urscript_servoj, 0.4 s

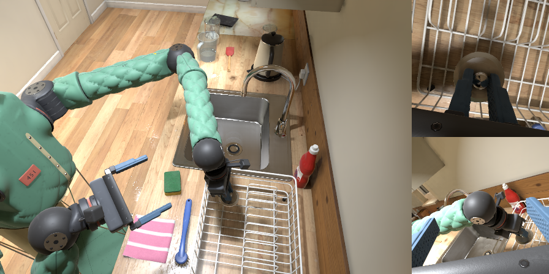R joints 56 40 -17 136 -122 68 51, 650 -145 604, 74 67 -7, 60 -70 -38, 110. L joints 101 29 -91 101 82 -86 -109, 816 2 338, 32 -1 -95, -4 -100 -1, 19. Torso joints 621. Camera 819 -440 1130, -11 64 -76, 99 16 -1
servoj([0.9787, 0.6898, -0.2965, 2.3802, -2.1367, 1.1931, 0.8843]) # right
rq_move(0) # right
servoj([1.7558, 0.5035, -1.5941, 1.7683, 1.4286, -1.4971, -1.9099]) # left
rq_move(211) # left
set_torso([0.621])

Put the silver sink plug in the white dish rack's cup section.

servoj([0.9790, 0.6895, -0.2963, 2.3821, -2.1372, 1.1937, 0.8856]) # right
servoj([1.6996, 0.4884, -1.6174, 1.7691, 1.3660, -1.4569, -1.8868]) # left
rq_move(255) # left
